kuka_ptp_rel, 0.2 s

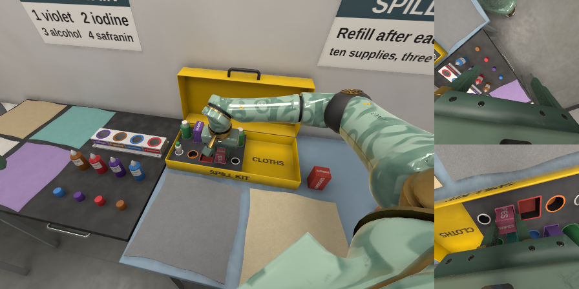R joints 71 49 -83 97 -146 98 -117, 495 -288 62, 12 -12 -99, 69 73 -1, 33. L joints 108 43 -87 95 145 -126 98, 485 226 319, 0 0 -100, 0 100 0, 110. Torso joints 381. Base. Head -31 46. Camera 121 -42 569, 59 -36 -72, -52 -85 0

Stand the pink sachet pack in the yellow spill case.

R: PTP_REL {A1 -0.13, A2 -0.09, A3 0.00, A4 -0.31, A5 0.04, A6 -0.24, A7 -0.07}
R: GRIP(27.4)
L: PTP_REL {A1 -0.01, A2 -0.06, A3 -0.01, A4 -0.08, A5 -0.01, A6 -0.01, A7 -0.02}
